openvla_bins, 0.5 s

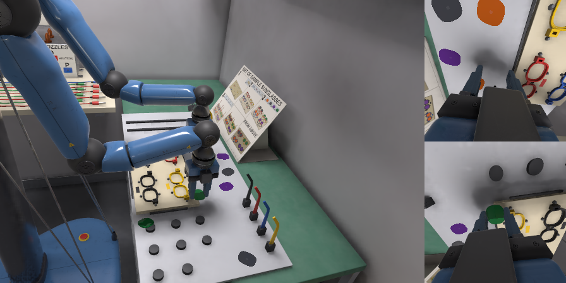R -43 164 932, -12 84 54, -93 8 -35, 38. L -60 26 1132, -13 83 54, -96 3 -28, 55. Base. Camera 1503, 13 -83 -54

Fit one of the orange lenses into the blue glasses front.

78 90 175 127 131 130 75 145 99 179 127 132 130 150 128 128 128
